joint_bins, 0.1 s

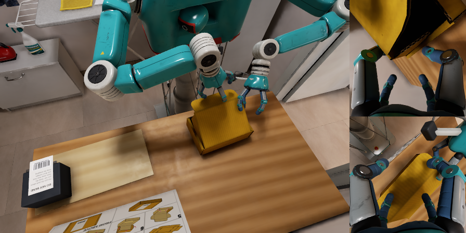R joints 69 37 -54 115 -95 84 -98, 372 -32 171, -2 37 -93, 100 8 1, 87, tips 0 -51 123, 51 0 123, 0 50 123, -50 0 123. L joints 74 49 -86 126 -153 63 -74, 460 81 111, 64 -35 -69, -75 -6 -66, 68, tips 0 41 123, 42 0 123, 0 -41 123, -41 0 123. Torso joints 482. Base. Camera 723 -302 708, -47 14 -87, 30 95 -1

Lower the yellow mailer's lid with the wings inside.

126 127 125 127 125 126 127 177 128 128 128 128 128 128 128 128 128 128 128 128 128 128 128 128 128 128 128 139 128 128 128 128 128 128 128 128 128 128 128 128 128 128 128 128
